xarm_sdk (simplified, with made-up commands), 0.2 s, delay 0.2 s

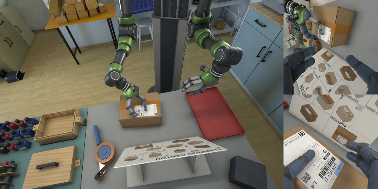R 533 2 923, 57 62 -54, 82 -44 36, 60, tips 0 -39 145, 12 38 146, -12 38 147. L 395 224 1018, 39 -69 -61, -29 53 -80, 59, tips 0 39 146, 12 -38 146, -12 -38 147. Base. Camera 885 228 1611, -53 -30 -79, -36 93 -11
right.set_servo_cartesian([532.6, 1.6, 923.0, 146.1, -49.7, 88.9])
right.set_gripper_position(403)
right.move_thumb(0.0, -39.0, 145.0)
right.move_index(11.5, 38.0, 146.3)
right.move_middle(-11.5, 37.8, 146.5)
left.set_servo_cartesian([394.7, 224.3, 1018.1, -127.3, 0.1, -150.8])
left.set_gripper_position(400)
left.move_thumb(0.0, 38.7, 145.5)
left.move_index(11.5, -37.6, 146.4)
left.move_middle(-11.5, -37.7, 146.6)
base.move(0.0, 0.0, 0.0)

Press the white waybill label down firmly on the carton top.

right.set_servo_cartesian([534.3, -4.2, 928.7, 146.1, -49.1, 88.6])
right.set_gripper_position(409)
right.move_thumb(0.0, -39.5, 145.3)
right.move_index(11.5, 38.4, 146.4)
right.move_middle(-11.5, 37.6, 146.5)
left.set_servo_cartesian([395.0, 224.6, 1017.6, -127.3, 0.1, -150.8])
left.set_gripper_position(402)
left.move_thumb(0.0, 39.0, 145.6)
left.move_index(11.5, -38.0, 146.4)
left.move_middle(-11.5, -38.1, 146.7)
base.move(-0.1, 0.0, 0.0)
